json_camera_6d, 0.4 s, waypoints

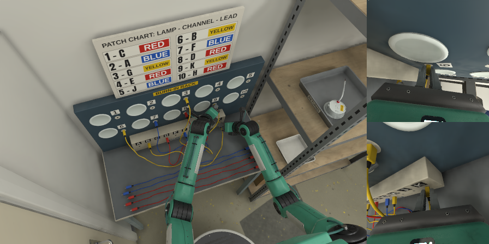R 206 15 1347, -52 -9 85, 86 -5 51, 11. L 161 -74 1263, 42 -50 76, 52 -55 -65, 11. Base. Camera 2031, 1 -48 -88
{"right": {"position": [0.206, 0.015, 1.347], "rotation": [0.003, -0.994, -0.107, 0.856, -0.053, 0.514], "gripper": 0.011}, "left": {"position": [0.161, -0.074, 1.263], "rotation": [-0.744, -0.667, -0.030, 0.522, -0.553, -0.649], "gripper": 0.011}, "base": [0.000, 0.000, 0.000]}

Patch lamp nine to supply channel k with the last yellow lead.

{"right": {"position": [0.206, 0.015, 1.347], "rotation": [0.009, -0.993, -0.115, 0.856, -0.052, 0.515], "gripper": 0.026}, "left": {"position": [0.161, -0.073, 1.264], "rotation": [-0.751, -0.659, -0.044, 0.521, -0.550, -0.653], "gripper": 0.025}, "base": [0.001, 0.000, 0.001]}
